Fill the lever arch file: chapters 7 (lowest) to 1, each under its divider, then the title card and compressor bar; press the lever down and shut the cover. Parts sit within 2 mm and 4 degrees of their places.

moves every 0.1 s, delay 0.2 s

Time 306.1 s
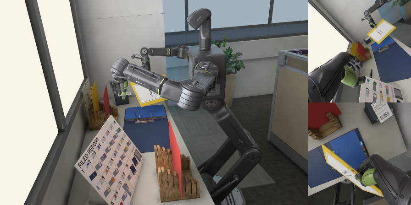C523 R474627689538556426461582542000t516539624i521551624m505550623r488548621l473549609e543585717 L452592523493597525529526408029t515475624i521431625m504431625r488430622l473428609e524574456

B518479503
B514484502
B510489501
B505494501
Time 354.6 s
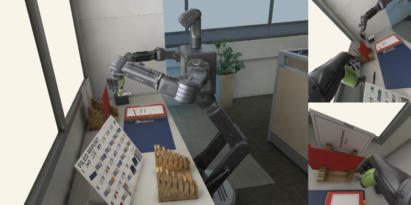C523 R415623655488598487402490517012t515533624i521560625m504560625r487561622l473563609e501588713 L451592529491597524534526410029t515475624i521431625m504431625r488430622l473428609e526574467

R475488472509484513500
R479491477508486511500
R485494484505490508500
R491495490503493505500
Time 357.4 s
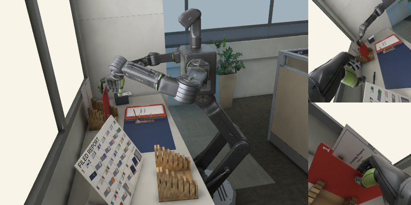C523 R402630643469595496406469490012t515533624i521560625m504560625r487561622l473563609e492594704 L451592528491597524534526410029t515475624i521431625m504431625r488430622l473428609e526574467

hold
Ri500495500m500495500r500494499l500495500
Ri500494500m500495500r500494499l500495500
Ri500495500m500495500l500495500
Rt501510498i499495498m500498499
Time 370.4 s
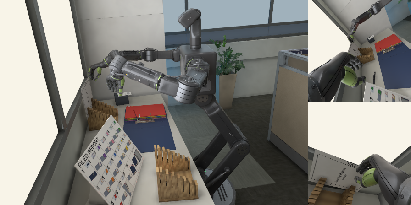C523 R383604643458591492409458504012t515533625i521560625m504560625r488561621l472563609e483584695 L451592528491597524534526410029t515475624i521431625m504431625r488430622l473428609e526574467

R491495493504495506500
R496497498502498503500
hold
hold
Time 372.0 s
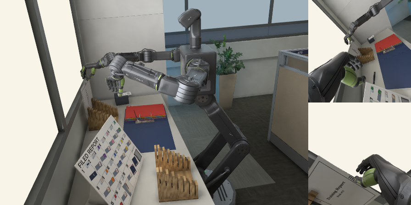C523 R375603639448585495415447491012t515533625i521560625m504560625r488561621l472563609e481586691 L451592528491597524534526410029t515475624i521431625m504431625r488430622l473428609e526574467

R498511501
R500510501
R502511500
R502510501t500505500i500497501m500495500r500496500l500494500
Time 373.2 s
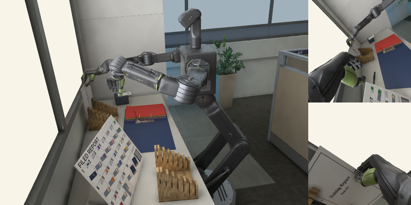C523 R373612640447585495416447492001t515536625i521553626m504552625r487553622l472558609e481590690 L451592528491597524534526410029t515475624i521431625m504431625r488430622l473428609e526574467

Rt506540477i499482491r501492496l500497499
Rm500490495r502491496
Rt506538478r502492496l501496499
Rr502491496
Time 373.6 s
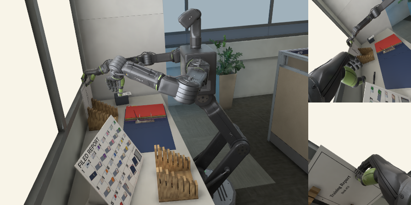C523 R373613640448585495415447491000t515540624i520552624m505552624r487553622l472559609e481590690 L451592528491597524534526410029t515475624i521431625m504431625r488430622l473428609e526574467

hold
hold
R501495501499501500500
R501491502500500498500
R502481502501499495500
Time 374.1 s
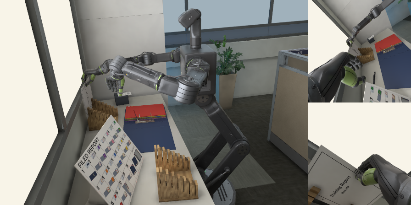C523 R373612640448585495415448491000t514540624i520551624m503551624r487552622l472559609e481589690 L451592528491597524534526410029t515475624i521431625m504431625r488430622l473428609e526574467

R504472502502499492500
R507463503502498487500
R510460505502497483500
R512465508502498483500
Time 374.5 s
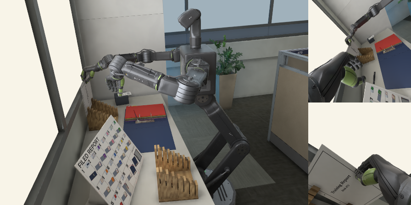C523 R374605640457590496410457488000t515540624i520551624m503551624r488551622l472557609e479580688 L451592528491597524534526410029t515475624i521431625m504431625r488430622l473428609e526574467

R513475509501500484500
R512486510499502488500t505536479i500481490
R510494509498502493500
R506499507499502497500
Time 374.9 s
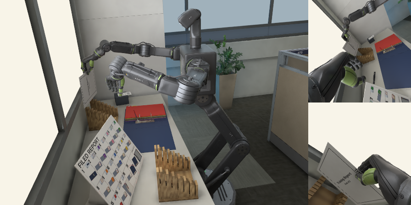C523 R380592643481598496403480486000t516542623i520553625m504550624r488547620l473555608e478570684 L451592528491597524534526410029t515475624i521431625m504431625r488430622l473428609e526574467

R503499503500501499500
hold
Rt503535480i500479490
hold
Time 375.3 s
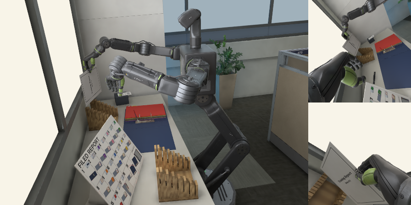C523 R382592645485599495402485488000t516542623i520553625m504550624r488547620l473555608e478569685 L451592529491597524534526410029t515475624i521431625m504431625r488430622l473428609e526574467

hold
R504501505499502498500
R507504509498504495500
R512507514496507492500e503498506
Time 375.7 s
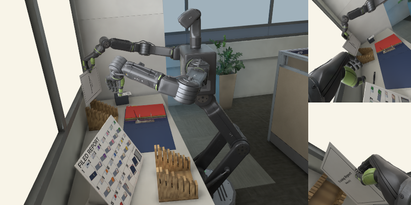C523 R382592645486599495402486489000t516542623i520553625m504550624r488547620l473555608e478570685 L451592528491597524534526410029t515475624i521431625m504431625r488430622l473428609e526574467

R516511519494510489500
R521514525493513485500
R524517528492515482500
R526518530491517481500
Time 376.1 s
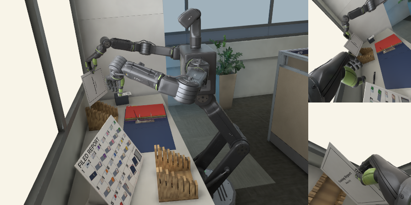C523 R388596651498599489400498501000t516542623i520553625m504550624r488547620l473555608e480570689 L451592528491597525534526410029t515475624i521431625m504431625r488430622l473428609e526574467

R526519531491517481500
R526519532491517481500
R527520531491516480500
R528520531491516480500
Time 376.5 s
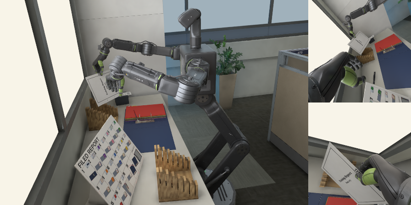C523 R401606664523593470408531526000t516542623i520553625m504550624r488547620l473555608e483573695 L451592528491597524534526410029t515475624i521431625m504431625r488430622l473428609e526574467

R528521530491516481500t502535480i499479489r500498499
R530523530490517482500
R533526528489517483500e515514520
R538530526487516485500i498481491e524517527
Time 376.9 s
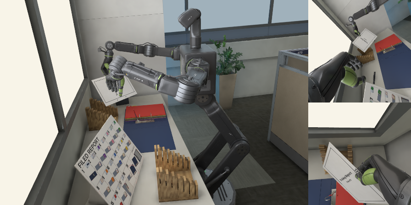C523 R412614675536580453426556538000t516542623i521553625m504550623r488547620l473555608e488578702 L451592529491597524534526410029t515475624i521431625m504431625r488430622l473428609e526574467

R543534524485516487500e533521532
R547537522484517488500e542521534
R549540520483518490500
R550542519482518490500t501535480i499480490
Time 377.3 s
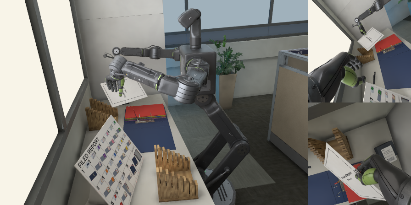C523 R429627684537560429451578539000t516542624i521553625m504550624r488547620l473555608e503586715 L451591529491597524534526410029t515475624i521431625m504431625r488430622l473428609e526574467

R550541518482518491500
R549542517483518491500
R546541515484517492500
R539538510487513493500
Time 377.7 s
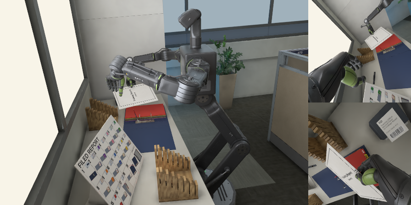C523 R449644691521534408472592527000t515542623i520553625m503550624r488547620l473555608e524592726 L451591529491597524534526410029t515475624i521431625m504431625r488430622l473428609e526574467

R531535505490510495500
R520529499493507497500
R511523496497504498500
R505515495499501499500
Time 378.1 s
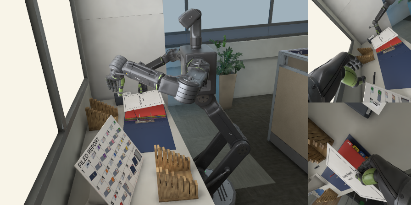C523 R464660695505515401484598514000t515542623i520553625m503550623r488547620l473555608e533594728 L451592529491597524534526410029t515475624i521431625m504431625r488430622l473428609e526574467

R503509496
hold
hold
hold
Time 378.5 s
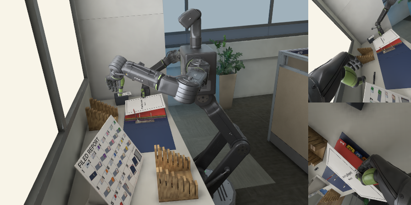C523 R465666693503512401486598512000t515542623i520553625m503550623r488547620l473555608e532596727 L451592529491597524534526410029t515475624i521431625m504431625r488430622l473428609e526574467

hold
hold
R500499498
hold
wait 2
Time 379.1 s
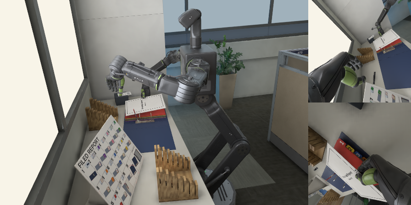C523 R465666693504513401486598512000t515542623i520553625m503550623r488547620l473555608e532596727 L451592529491597524534526410029t515475624i521431625m504431625r488430622l473428609e526574467

Rt500535480i499479489
hold
hold
R502501496499501503500i498482491
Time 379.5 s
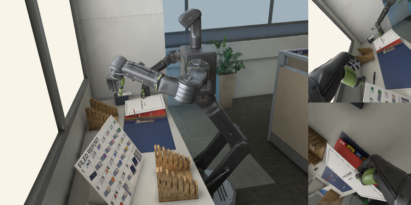C523 R465666693504513401486598512000t515541624i521552625m503550623r488547620l473555608e532596727 L451592529491597524534526410029t515475624i521431625m504431625r488430622l473428609e526574467

R504503493499501506500
R505503492499501507500
R504503493499502507500
R502506497
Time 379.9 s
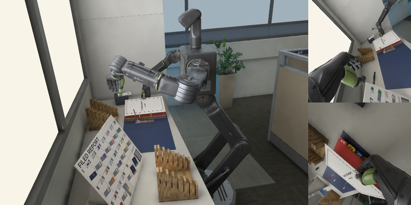C523 R466668690501512401478597511000t515541624i520552625m503550624r488547620l473555608e534596728 L451592529491597524534526410029t515475624i521431625m504431625r488430622l473428609e526574467

R501508500
R500508500
R501508500
R501504500505500501500
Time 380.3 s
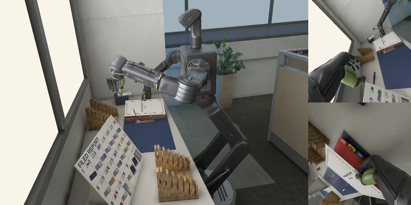C523 R466671690500512401476596511000t515541624i520552625m503550623r488547620l473555608e534597727 L451592529491597524534526410029t515475624i521431625m504431625r488430622l473428609e526574467

R501500500510500501500
R501498500515500500500
R501500499519500500500i499481490m501493496
R501501499520500501500
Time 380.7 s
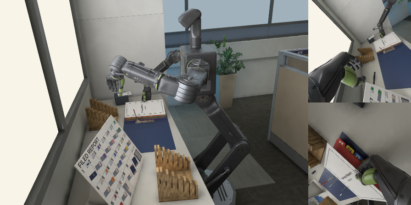C523 R466673690500528404476593527000t515541624i520552625m503550624r488547620l473555608e535594728 L451592529491597524534526410029t515475624i521431625m504431625r488430622l473428609e526574467

R500502498520500501500
R500502498517500501500
R500501498513500501500
R501500499507500500500
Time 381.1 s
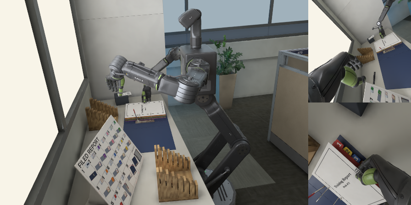C523 R466675690499552415475583551000t515542623i520554625m503551624r488549621l473555608e537590729 L451592529491597524534526410029t515475624i521431625m504431625r488430622l473428609e526574467

Rt499534481i499478490m502490495r501494497
hold
R501500500501500500500
Ri499478489m499491495
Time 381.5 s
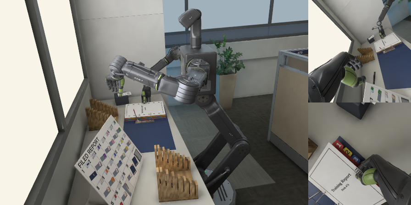C523 R466675689499555417476581554000t515542623i520554625m506551625r487549621l473555608e537590729 L451592529491597524534526410029t515475624i521431625m504431625r488430622l473428609e526574467

hold
hold
R502499501
R503499501501501500500t499526487i499484493m501493496r501495498
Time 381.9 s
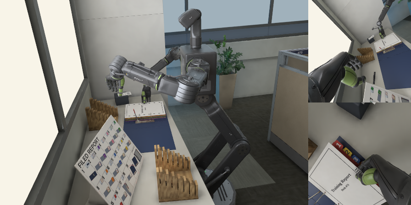C523 R466675689499555417476581554000t515542623i521554625m504551625r487549621l473555608e537590729 L451592529491597524534526410029t515475624i521431625m504431625r488430622l473428609e526574467

Rt499509497i500494498m501498499r500498499
Rt500499500i499501500m500501500r500501500l500501500
Rt499497500i499503500m500503500r500503500l500504500
Rt499496500i500504500m499505500r500504499l500506500
